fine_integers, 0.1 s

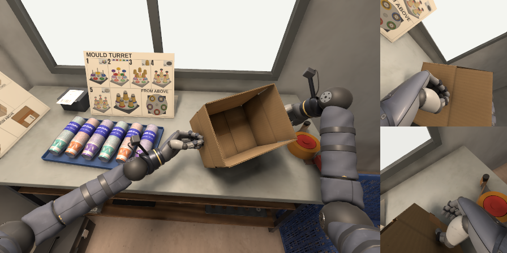R 644 -259 921, 7 79 -60, 67 -48 -56, 37, tips 16 23 121, 21 76 126, 4 75 126, -12 76 122, -27 78 109. L 512 -4 938, -1 -99 16, -99 3 13, 0, tips 14 -39 123, 22 -48 123, 4 -47 123, -12 -50 121, -28 -53 109. Base. Head 4 46. Camera 131 5 1391, 70 4 -72, 6 -100 0
64398,-25873,92142,-21230,-7779,-4749,3742,1623,2279,12145,2057,7560,12565,372,7483,12584,-1224,7578,12178,-2734,7752,10923,51243,-423,93790,11380,-10106,11662,0,1363,-3856,12305,2169,-4754,12331,426,-4695,12318,-1224,-4976,12100,-2789,-5331,10904,0,0,0,617,7999

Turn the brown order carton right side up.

64116,-25313,91417,-21416,-7693,-4242,5066,1512,965,12278,2055,7617,12562,374,7488,12580,-1219,7525,12182,-2738,7682,10894,51317,-703,93322,11459,-8508,10960,0,1352,-4106,12229,2255,-5239,12521,404,-4905,12502,-1239,-5140,12142,-2773,-5407,10904,0,1,2,612,7996
